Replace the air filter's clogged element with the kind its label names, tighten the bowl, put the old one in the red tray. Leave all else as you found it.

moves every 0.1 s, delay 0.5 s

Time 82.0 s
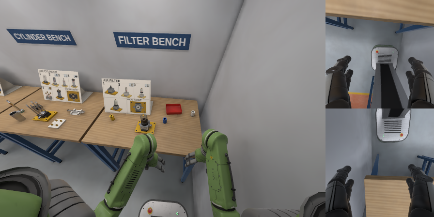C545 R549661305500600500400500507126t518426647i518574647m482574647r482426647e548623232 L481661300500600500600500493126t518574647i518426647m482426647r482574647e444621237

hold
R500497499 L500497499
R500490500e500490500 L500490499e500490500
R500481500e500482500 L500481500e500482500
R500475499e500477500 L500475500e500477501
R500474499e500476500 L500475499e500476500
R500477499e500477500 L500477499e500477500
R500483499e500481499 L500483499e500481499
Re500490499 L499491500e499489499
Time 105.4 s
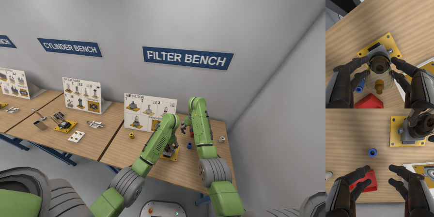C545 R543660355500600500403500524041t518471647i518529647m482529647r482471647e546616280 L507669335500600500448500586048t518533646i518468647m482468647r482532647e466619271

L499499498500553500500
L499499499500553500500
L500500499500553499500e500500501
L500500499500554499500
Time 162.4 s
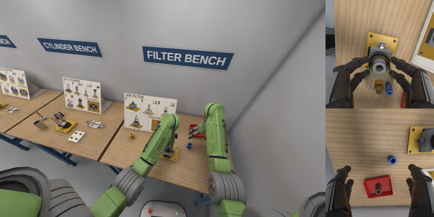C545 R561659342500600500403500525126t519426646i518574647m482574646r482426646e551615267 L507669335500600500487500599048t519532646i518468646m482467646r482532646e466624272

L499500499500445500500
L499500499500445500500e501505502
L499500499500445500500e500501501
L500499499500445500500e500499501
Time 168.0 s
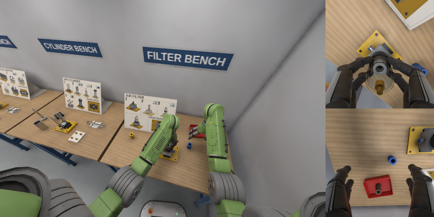C545 R561659342500600500403500525126t519426646i518574647m482574646r482426646e551615268 L507671335500600500588500548032t519524646i518476646m482477646r482525646e465616270

L500498500500506500500
L500499500500506500500
L500500499500499500500
hold
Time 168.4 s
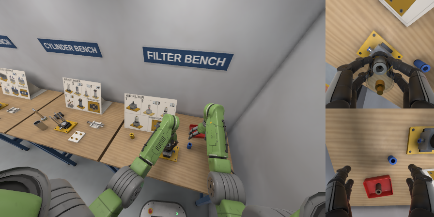C545 R561659342500600500403500525126t519426646i518574647m482574646r482426646e551615268 L507671335500600500592500540032t519524646i518476646m482477646r482525646e465616270

hold
hold
hold
L499499499500506500500
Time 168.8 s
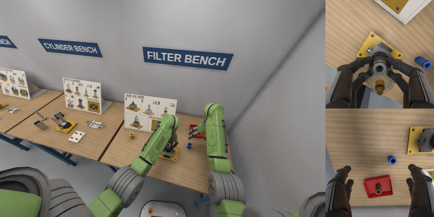C545 R561659342500600500403500525126t519426646i518574647m482574646r482426646e551615268 L507671335500600500594500535032t519524646i518476646m482477646r482525646e465616270

L499499499500511500500
L500500500500509500500
hold
Li501526490m501524490r501476492
Li501527489m501524490r501476491
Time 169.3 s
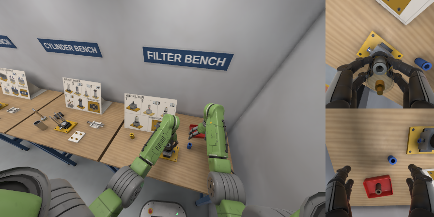C545 R561659342500600500403500525126t519426646i518574647m482574646r482426646e551615268 L507671335500600500594500534032t519524646i518476646m482478646r482525646e465616270

L500499500500502500500
L500499500500505500500
L500499500500508500500
L500499500500507500500
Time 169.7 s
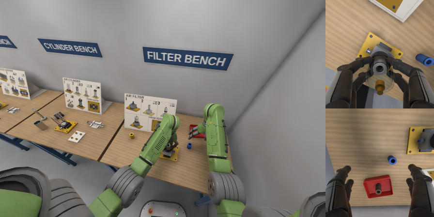C545 R561659342500600500403500525126t519426646i518574647m482574646r482426646e552615268 L507671335500600500596500527032t519524646i518476646m482478646r482525646e466616270

hold
Li501527489m501524490r501476491
Li501527489m501524490r501476491
L500499500500502500500i501527489m501524490r501476491
L500499500500506500500i501527489m501524490r501476491
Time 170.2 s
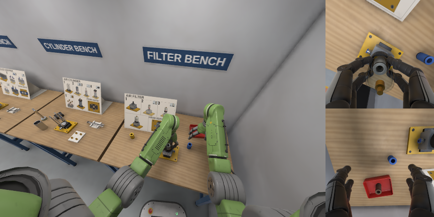C545 R561659342500600500403500525126t519426646i518574647m482574646r482426646e551615268 L507671335500600500598500521032t520524646i518476646m482478646r482525646e465615270

L500499500500510500500i501527489m501524490r501476492
L500499499500509500500i501527489m501524490r501476492
Lt498484494i501528489m501524491r501476492
L500499500i501528489m501523491r502476492
Li502528489m502523491r502476492
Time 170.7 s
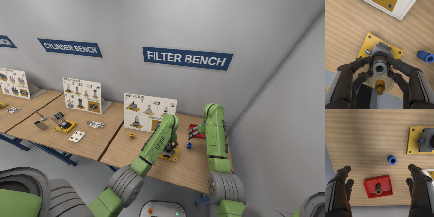C545 R561659342500600500403500525126t519426646i518574647m482574646r482426646e551615268 L507671335500600500598500517032t519524646i518476646m482478646r482525646e465615270

Li502528489m502523491r502476492
L500499500500505500500i502528489m502523491r502476492
L500499500500507500500i502528489m502523491r502476492
L500499500500506500500i502528489m502523491r502476492
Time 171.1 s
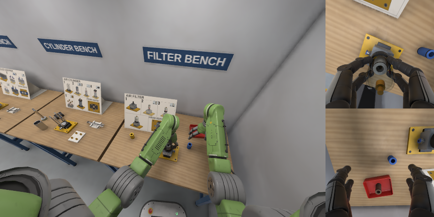C545 R561659342500600500403500525126t519426646i518574647m482574646r482426646e552615268 L507671335500600500599500511032t520524646i518476646m482479646r482525646e465615270

Li502528489m502523491r502476491
Li502528489m502523491r502476492
Li502528489m502523491r502476492
Lt499488496i502521493m502517494r502482495
Lt499496498i501507498m501506498r501494498
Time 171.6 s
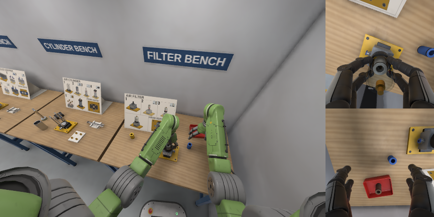C545 R561659342500600500403500525126t519426646i518574647m482574646r482426646e551615268 L507671335500600500600500507032t520523646i518476646m482479646r482525646e465615270

Lt500501500i500499500m500499500r500501500
Lt499501500i500499500r500501500
L500497500t499502500i500499500m500498500r500501500
L500488500t499503500i500499500m500498500r500502500
L500477500t499506500i500495500m500493500r500506500
L499463499t499512501i500489500m500486500r500513500e502491503
L499456498t499516501i500485500m500479499r500517500e503492505
L499461496t499518501i500482500m500479500r500518500e503492504
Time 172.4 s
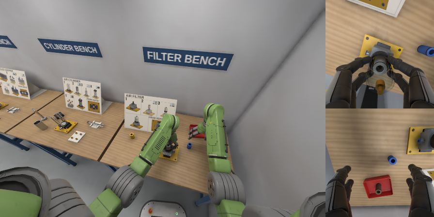C545 R561659342500600500403500525126t519426646i518574647m482574646r482426646e551615268 L507671335500600499600500506036t521525646i518473646m482477646r482527646e465615270

L499471492500500500500t499518500i500481500m500481500r500518500e501493500
L496487482t499518500i500481500m500484500r500518500
L494499471t500516500i500481500m500483500r500518500
L492508459t500519500i500481500m500483500r500518500
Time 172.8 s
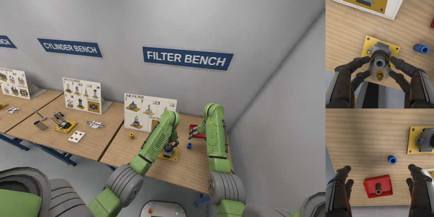C545 R561659342500600500403500525126t519426646i518574647m482574646r482426646e551615267 L507659335500600500600500505052t519534646i518467647m482467647r482535646e466611271

L490512450t500512501i500485500m500485500r500515500
L489513445t500508500
L489513446t500505499
L491512455t500502499i500499500
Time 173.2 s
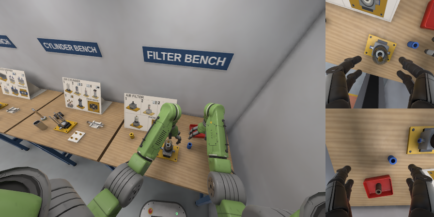C545 R561659342500600500403500525126t519426646i518574647m482574646r482426646e551615267 L506650330500600501600500505097t518557647i518444647m482444647r482557647e463610266

L494510466
L497505482
L499502493
hold
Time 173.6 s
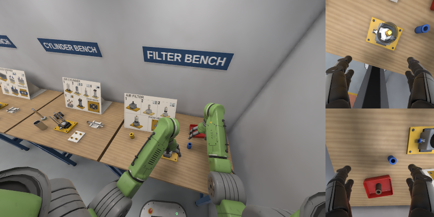C545 R561659342500600500403500525126t519426646i518574647m482574646r482426646e551615268 L502654310501600501600499505126t518572648i518426647m482426647r482574647e453615250

hold
hold
hold
L499500498
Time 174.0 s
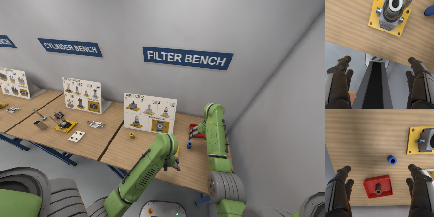C545 R561659342500600500403500525126t519426646i518574647m482574646r482426646e552615268 L500657298500600501600500505126t518574647i518426647m482426647r482574647e449617245

hold
hold
hold
hold
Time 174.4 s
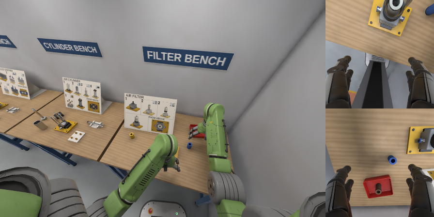C545 R561659342500600500403500525126t519426646i518574647m482574646r482426646e551615268 L500657298500600500600500505126t518574647i518426647m482426647r482574647e449617245

hold
hold
hold
hold
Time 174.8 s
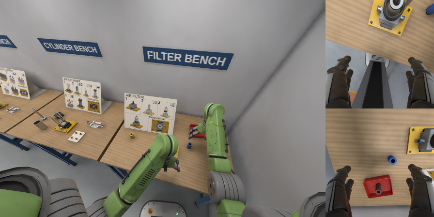C545 R561659342500600500403500525126t519426646i518574647m482574646r482426646e551615268 L500658298500600500600500505126t518574647i518426647m482426647r482574647e449617245

hold
hold
hold
hold
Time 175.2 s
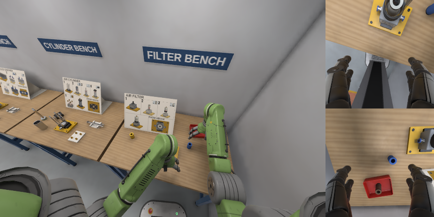C545 R561659342500600500403500525126t519426646i518574647m482574646r482426646e551615268 L500658298500600500600500505126t518574647i518426647m482426647r482574647e448617245

hold
hold
hold
hold
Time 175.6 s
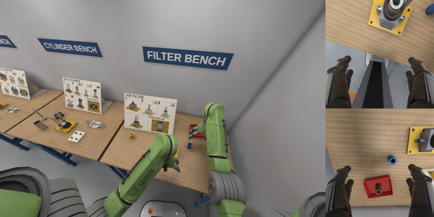C545 R561659342500600500403500525126t519426646i518574647m482574646r482426646e551615268 L500658298500600500600500505126t518574647i518426647m482426647r482574647e448617245

done
